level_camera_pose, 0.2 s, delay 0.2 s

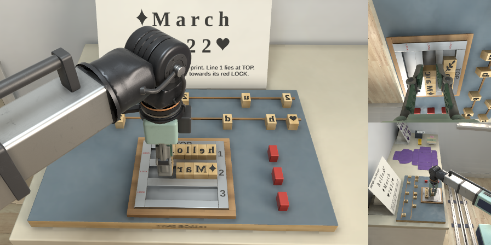R -39 510 398, 0 100 0, 2 0 100, 27. Camera 584, -1 72 70, 100 1 0
R490628350500600500502500600027

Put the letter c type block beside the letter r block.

R490629349500600500502500600018
